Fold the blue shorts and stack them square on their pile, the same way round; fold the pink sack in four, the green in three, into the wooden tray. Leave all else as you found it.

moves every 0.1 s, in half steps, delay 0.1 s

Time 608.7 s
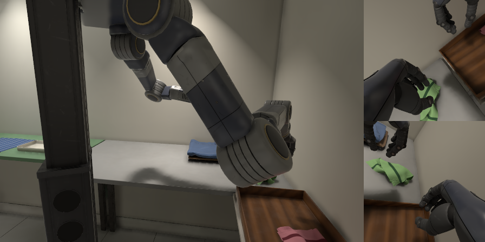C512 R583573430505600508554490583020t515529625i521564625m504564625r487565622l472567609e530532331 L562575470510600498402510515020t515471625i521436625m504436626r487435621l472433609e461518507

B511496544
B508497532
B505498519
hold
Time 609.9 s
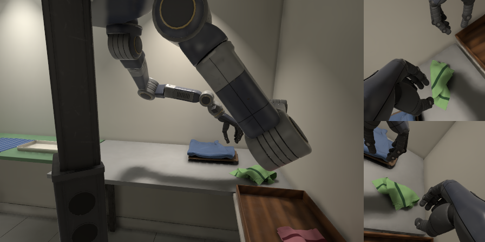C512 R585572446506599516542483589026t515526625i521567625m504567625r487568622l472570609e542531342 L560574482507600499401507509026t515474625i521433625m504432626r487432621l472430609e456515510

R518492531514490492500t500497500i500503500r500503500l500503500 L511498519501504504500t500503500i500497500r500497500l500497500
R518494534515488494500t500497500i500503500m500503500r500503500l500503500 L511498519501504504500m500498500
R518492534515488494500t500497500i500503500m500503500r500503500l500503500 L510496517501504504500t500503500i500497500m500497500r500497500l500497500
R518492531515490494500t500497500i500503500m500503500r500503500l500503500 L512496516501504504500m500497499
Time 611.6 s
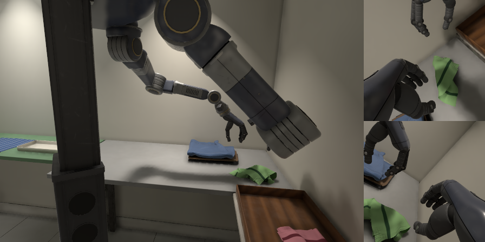C512 R594573461511593536526462589039t514520625i521574625m504574625r487575622l472577609e550529349 L565578490500600500401500515040t515481625i521426625m504426625r487426622l472423609e464512512

R497550500e498544507 L497548500e502546496
R497548500e499542506 L497548500e502546496
R497540500e501540504 L496542498e503542498
R498536497e502540503 L498538497e504540499
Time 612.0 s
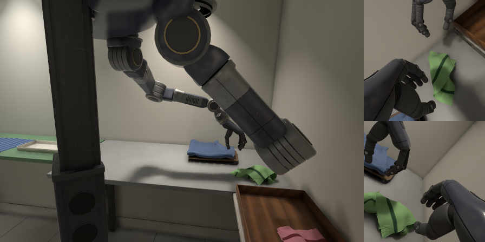C512 R593584461511593536526462589039t514520625i521574625m504574625r487575622l472577609e549539350 L565588490500600500401500516040t515481625i521426625m504426625r487426622l472423609e464522511

R498538497e501540502 L499538498e504540499
R499538498e502540503 L499540498e504542499
R497538500e502540503 L499540498e504542499
R497540500e501542504 L497542500e503542498
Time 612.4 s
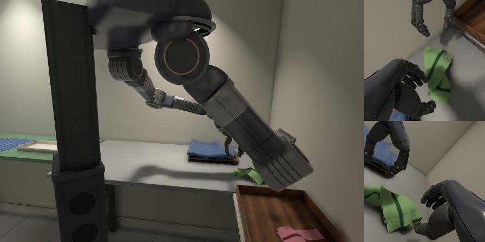C512 R593593461511593536526462589039t514520625i521574625m504574625r487575622l472577609e549548349 L565597490500600500401500516040t515481625i521426625m504426625r487426622l472423609e464531511

R499540498e501540504 L497538500e502540499
R497538500e502538503 L497538500e502540499
R499536498e502538503 L499536498e504540499
R499536498e502538503 L499536498e504540499
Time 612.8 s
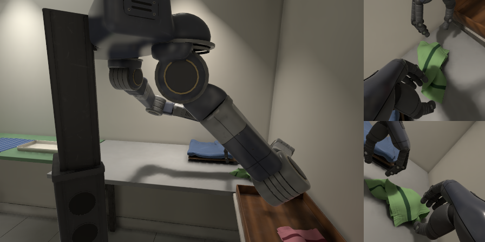C512 R593602461511593536525462589039t514520625i521574625m504574625r487575622l472577609e549557350 L565606490500600500401500515040t515481625i521426625m504426625r487426622l472423609e464540511

R499534498e502538503 L499534498e503538500
R497526500e504536499 L499528498e502534503
R497514500e504524499 L497516500e502522503
hold
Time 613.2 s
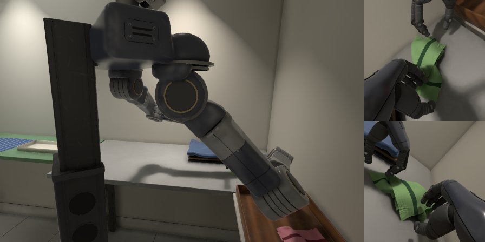C512 R593608461511593536526462589039t514520625i521574625m504574625r487575622l472577609e550564349 L565613490500600500401500516040t515481625i521426625m504426625r487426622l472423609e464547512

hold
hold
L499500498
hold
Rt501497500i500502500m500502500r500502500l500503500 L499500498
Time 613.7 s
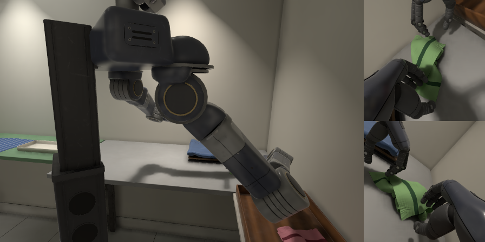C512 R593608461511593536526462589040t515520625i521574625m504574625r487575622l472577609e550564349 L565612490500600500401500515040t515481625i521426625m504426625r487426622l472423609e464547512

R501500502504500499500 L499502498
R502500503506500498500t500495500i500504500m500504500r500504500l500504500 L499504498t500499500i500501500
R502500503506500498500t500497500 L502504499
R504500505506500498500t500496500i500505500m500504500r500504500l500504500 L502504499m500501500l500501500
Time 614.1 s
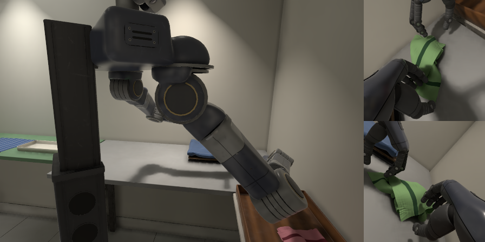C512 R594608462511591539525459588048t515516625i521578625m504578625r487579622l472581610e549565350 L565613490500600500401500515039t515480625i521426625m504426625r487426622l472423609e465547511

R504500505506500498500i500503500 L500504500
R502500503508500497500t500495500i500504500m500504500r500504500l500504500
R501500504508500497500 L500502500
R502502506507500500500t500495500i500505500m500505500r500505500l501502500 L500504500
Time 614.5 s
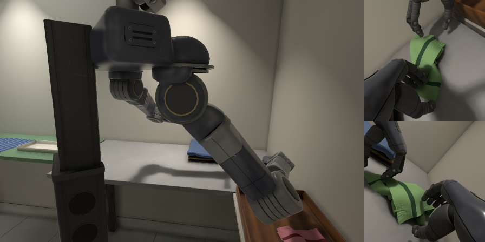C512 R595609464513589544524454585057t515511625i521582625m504582625r487583622l472586610e547567351 L566614491500600500401500515038t515480625i521427625m504427625r487426622l472424609e465548511

R502502506509498499500l501503500 L499504498
R504504505510498497500t500495500i500505500m500505500r500505500l500504499
R502506503510500497500l500504499 L499502498
R502504503509502496500t500495500i500505500m500505500r500505500l500504499 L499504498
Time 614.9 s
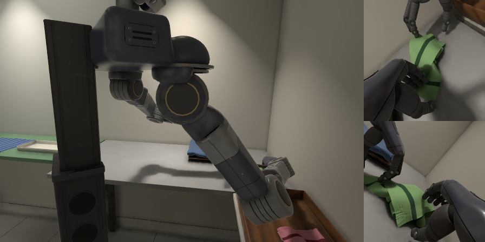C512 R596610465513585550523448582067t515506625i521588625m504588625r487588622l473589609e543570353 L566615491500600500401500515038t515480625i521427625m504427625r487426622l472424609e465548511

R502504503509502496500
R501504504510500497500t500497500i500503500m500503500r500503500l500504499 L499502498
R501504504 L499504498
R501504504t500498500i500502500m500502500r500502500l500503499 L499504498
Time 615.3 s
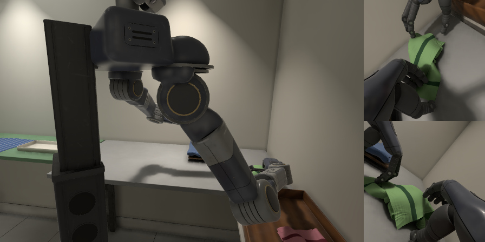C512 R597611467515582555523443579075t515502625i521592625m504592625r487592622l473593608e539574356 L566616491500600500401500516038t515480625i521427625m504427625r487426622l472424609e465549510

R501504504 L497504500
R501504504t500498500i500502500m500502500r501502500l500502499 L497504500498500501500
R501504504l500501500 L497504500
R501502504r500501500 L499502498
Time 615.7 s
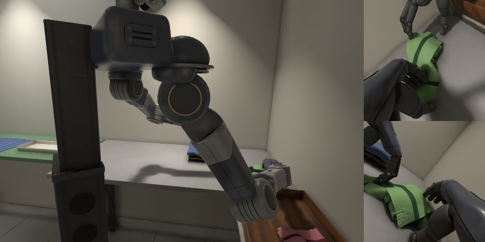C512 R598612468515582555522443579079t515500625i521594625m503594625r488594622l473595607e540573358 L566617491499600500401500516038t515480625i521427625m504427625r487426622l472424609e465549510

hold
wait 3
Rt501499499
hold
L500498500
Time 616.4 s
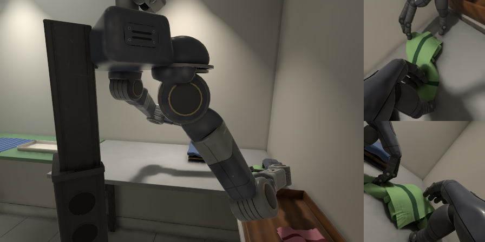C512 R598612468515582555523443579079t515500624i521594625m503594625r487595622l472596607e540573359 L566617491500600500401500516038t515480625i521427625m504427625r487426622l472424609e466549510

hold
hold
hold
Rt501499501 L499502498
L499508498
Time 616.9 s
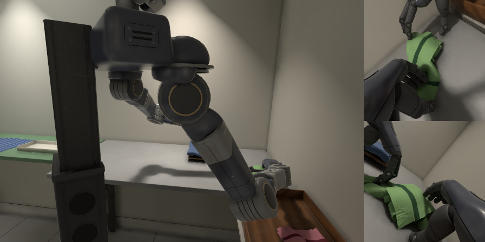C512 R598612468515582555523443579079t515500624i521594625m503594625r487595622l472596607e540573359 L566618491500600500401500515038t515480625i521427625m504427625r487426622l472424609e466549510

L499514498
L499516498
Rt501498500 L496516498
hold
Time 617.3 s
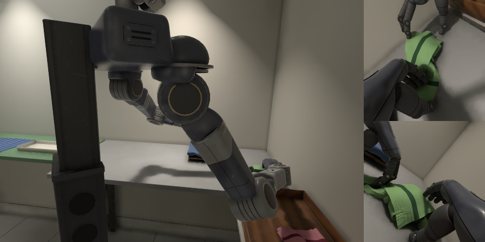C512 R598612468515582555522443579080t515499625i521594625m503594625r487595622l472596607e540573359 L566619491500600499401501515038t515480625i521427625m504427625r487426622l472424609e466550509

L496512498
Rt500498499
L496510498
Li501498501
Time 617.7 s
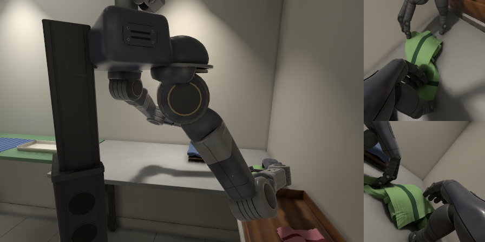C512 R598612468515582555523443579080t516499624i521594625m503594625r487595622l472596607e540573359 L567619491500600499401500515038t515480625i521428625m504427625r487426622l472424609e466550509

Rt499499500 L496508498m500499501
Rt499499500
Li501498500
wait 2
R499500498 Lt500497499i500501500m500501500r500507500l500507500
Rt499500500 L499508498t500492499i499504500m500502500
L500508497t501484497i499508499m500504499
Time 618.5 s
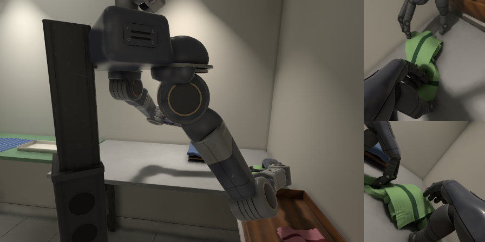C512 R598612468515582555523443579080t516499624i521594625m503594625r487595622l472596607e540573359 L567619491501600499401501515036t515478624i521427625m504427625r487429622l472428610e466550509

Rt498500500 L500508497t502477493i499513497m500506498
L499508498501500502500t502474491i499516496m500508498r500503500l500502500
L499506498t501485495i500511498m500507499r500504500l500503500
L502504499i500506499m500505500r500505500l500505500
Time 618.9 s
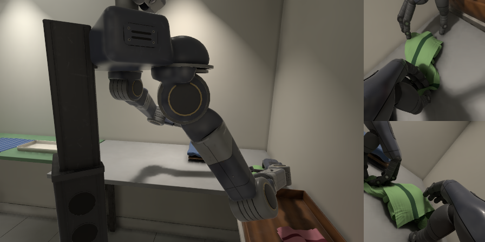C512 R598612468515582555523443579079t515500625i521594625m503594625r487595622l472596607e540573358 L567619491500600500401500515001t517454618i520440623m504436623r487434622l472432609e467550509

Rt498499499 L502506499t500498500i500505499m500503500r500505500l501505500
L503508498t500499500l501505500
Lt500501501i500502500m500501501r500503500
Rt500498500 L500506497t500499500m500501501r500503500l500503500
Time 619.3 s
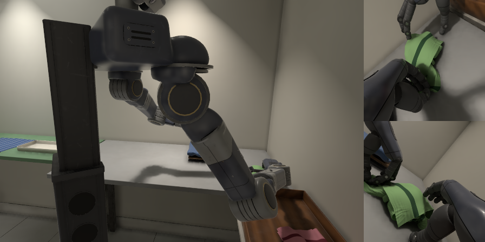C512 R598612468515582555523443579079t514500624i521594625m503594625r487595622l472596607e540573359 L568620490500600500401500515000t516456620i520444622m504440622r487440622l473438609e468550508

L500506497t500498500i500501501
L502506499t501491497i500504499m500502500
L502508499t501490496i500504499m500502500r500501500l500501500
Rt501499500 L503508498t502484493i500508497m500504499r500502500l500502500
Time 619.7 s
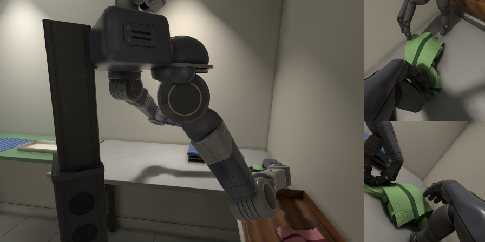C512 R598612468515582555523443579080t514499624i521594625m503594625r487595622l472596607e540573359 L569619490500600500401500515000t516455620i521446622m504443623r487442622l473440609e469550508

Lt502486494i500507498
L500506497t503480490i499511496m500504499
L502508496t503480490m500504499r500502500l500502500
Rt501499500 L503508498t504479489i499513495m500505499
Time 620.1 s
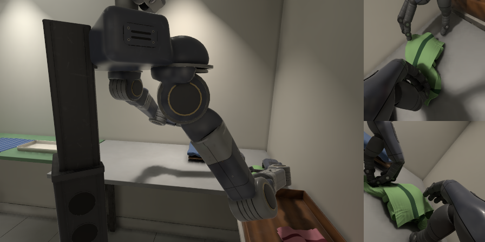C512 R598612468515582555523443579080t514499624i521594625m503594625r487595622l472596607e540573359 L570619490500600500401500515000t514452619i521446623m504446622r487444622l472442609e469550508

L503506498t505479488i499514495r500502500l500502500
Rt502499500 Lt506478488m501505499r500502500l500502500
Li499515494m501505498r500502500l500502500
Lt506477488m501506498r500502500l500502500
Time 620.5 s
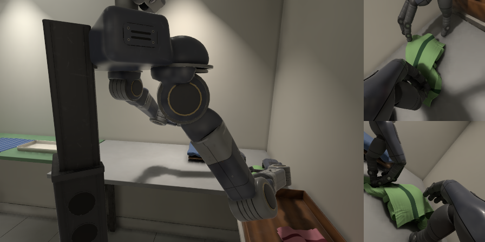C512 R598612468515582555522443579080t515499624i521594625m503594625r487595622l472596607e540573359 L571619490500600500401500515000t513451619i520447624m504447623r487447622l472445610e470550508

Rt501499501 Lt501509505i501497502m500499502r500503500l500503500
L498500497500500500500t501506505i499500502m500501502r500505500l500505500
L498500497t501503503i499501501m500502501
Lt501498501i500504500m500504500
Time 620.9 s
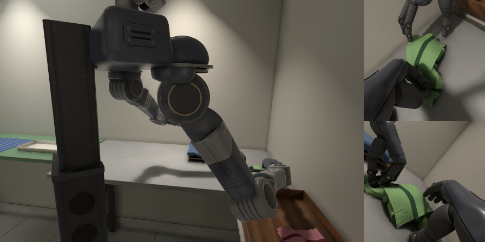C512 R598612468515582555522443579080t515499625i521594625m503594625r487595622l472596607e540573359 L571619490501600500401501515000t514457624i521447625m504447625r487451622l472449610e470550508

Rt501499499 Lt501496500i500505499m500505500
Li500505499m500505500
Lt501494499m500501500
Rt500499499 Lt502482493i498511496m500504497
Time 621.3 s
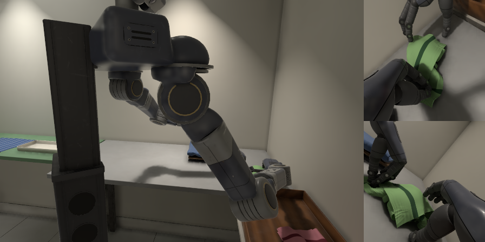C512 R598612468515582555523443579080t516499625i521594625m503594625r487595622l472596607e540573358 L571619490501600500401501515000t514457625i522448626m504452626r487453622l472451610e470550508

L497502500t503477490i498513495m500505497
Rt500499500 L496494498t503486494i499508497m500502498r500498500l500498500
L494488499t502498498i500503498m500499499r500496500l500496500
L494482499t501510500i500496499m500492500r500492500l500491500
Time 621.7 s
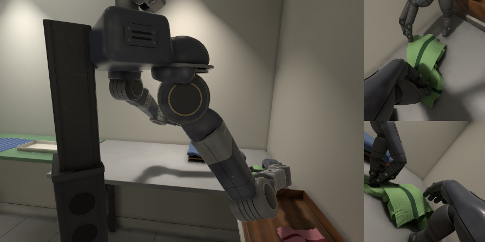C512 R598612468515582555523443579080t515499624i521594625m503594625r487595622l472596607e540573358 L571618490500600500401500515000t514453624i522448626m504451625r487452621l472450609e469550508

L496482501t501507501i500497500m500495501l500495500
Rt500499500 L496486498t501511501i500493500m500491501r500492500l500492500
L494492499501500502500t500506500i499496500m500495500
Lt500508500i499493500m500493500r500492500l500493500
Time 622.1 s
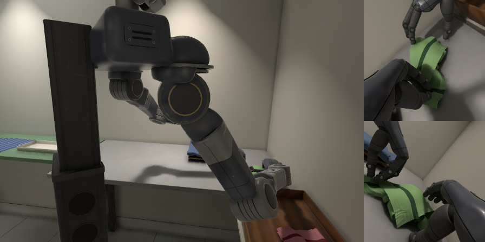C512 R598612468515582555523443579080t515499624i521594625m503594625r487595622l472596607e540573358 L570615490500600500401500515006t515463624i522442626m504442626r487442621l472441609e469549509

L494498499500500503500t500504500i500497500m500497500r500496500l500496500
L493498498t500507500i500494500m500494500r500494500l500493500
L494496499t500504500m500496500l500496500
L494498499501500502500t500506500i500493500m500493500r500494500l500494500
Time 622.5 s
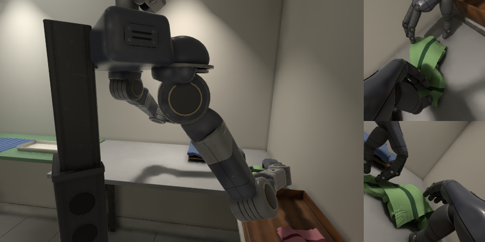C512 R598612468515582555523443579080t515499624i521594625m503594625r487595622l472596607e540573358 L569615490499600500401499515019t515471624i521436625m504436625r487435621l472433610e468548510

L494498499i500496500m500496500
L494496499501500502500t500506500i500494500m500494500r500494500l500494500
L493496500t500504500i500497500m500497500r500497500
L493498500500500503500t500506500i500494500m500494500r500494500l500494500
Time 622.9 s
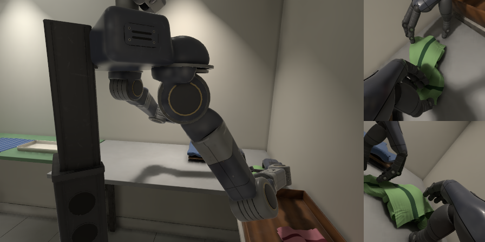C512 R598612468515582555523443579080t515499624i521594625m503594625r487595622l472596607e540573358 L568614490498600501401497515032t515476624i521429626m504429625r487429621l472427610e468548510

L494498499
hold
hold
hold
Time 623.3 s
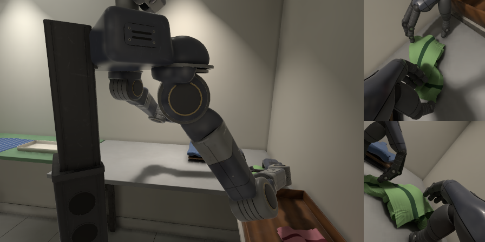C512 R598612468515582555523443579080t515499624i521594625m503594625r487595622l472596607e540573358 L567614491496600500401496515042t515481624i521425626m503424625r487424621l472422610e468548510

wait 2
R499498506
R498498514
R499496518t499500500
R499496516
R499494516
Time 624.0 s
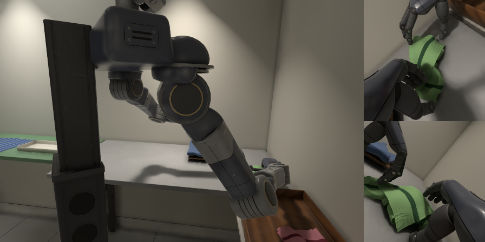C512 R598612471515582555523443579080t515499624i521594625m503594625r487595622l472596607e541572361 L567614491496600500401496515042t515481624i521425626m503424625r487424621l472422610e468548510

R499494513t500501500i500499500r500498500l500499501
R496492508t501506501i500497501m501499500l500498501
R492492503t501511501i500494501m501497500r500497500l500497501
R490492500t500502500i500499500m500499500l500498501
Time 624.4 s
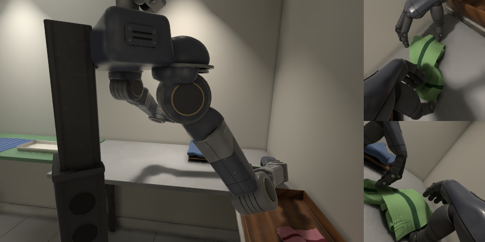C512 R597611474515582555523443579076t515502625i521592626m504593625r487593622l473594607e542572363 L567614491496600500401496515042t515481624i521425626m503424625r487424621l472422610e468548510

R490492500t500509500i500495500m500497500r500495500l500496501
R492492499t500499499i500500499m500497500r500497500l500498501
R492492499t500504500i500499500m500498500r500496500l500497501
R490494497t501515499i500492500m500494500r500495500l500495501
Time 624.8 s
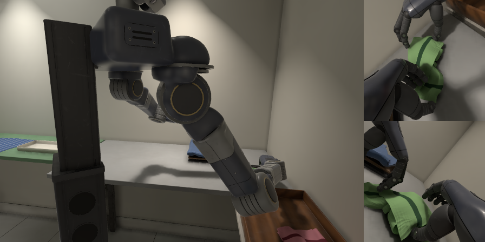C512 R596610474515582555523443579066t515508625i521588625m504590625r487589622l472591609e542572361 L567614491496600500401496515042t515481624i521425626m503424625r487424621l472422610e468548510

R492496496t500503500i500495500m500495500
R492494496i500496500m500495500
R494494495t500504500i500498500r500495500l500495500
R494494495t501513498i500495499m500497499
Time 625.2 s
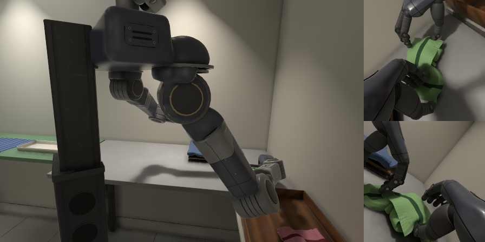C512 R594609474515582555523443579056t515513625i521583626m504584625r487584622l473585610e541572360 L567614491496600500401496515042t515481624i521425626m503424625r487424621l472422610e468548510

R492496496t500502500i500495500m500495500r500496500
R494498495m500495500r500498500
R495498494t499499500i500499500m500500501r500496500l500497499
R497498492t500511498i500496499m500500499r500496500l500496499
